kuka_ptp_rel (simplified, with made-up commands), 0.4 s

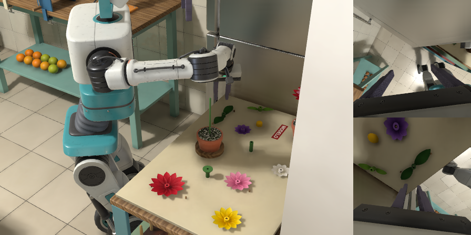R joints 99 18 -111 90 -74 53 -18, 479 31 893, 4 34 -94, -100 10 0, 32. L joints 146 55 -117 105 124 -103 46, 378 287 1155, 0 0 -100, 0 -100 0, 128. Torso joints 358. Base. Camera 145 -1532 1890, 8 82 -57, 99 -12 -3

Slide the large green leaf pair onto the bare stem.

R: PTP_REL {A1 4.12, A2 2.21, A3 -4.84, A4 7.38, A5 -7.19, A6 -5.11, A7 23.12}
L: PTP_REL {A1 -0.03, A2 -0.01, A3 -0.02, A4 0.05, A5 -0.02, A6 0.06, A7 0.03}
